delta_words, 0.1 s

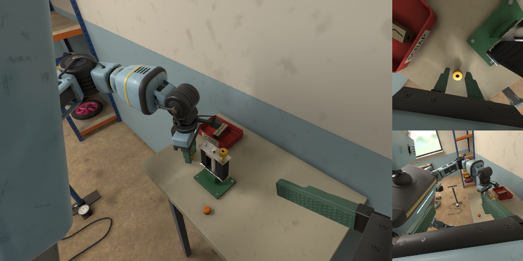R 45 216 90, -68 29 68, 71 0 71, 110. L -53 517 462, 1 100 1, -31 1 -95, 36. Base. Camera 541, -5 67 74, 100 7 0

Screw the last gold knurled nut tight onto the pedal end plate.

L right 0 close 36
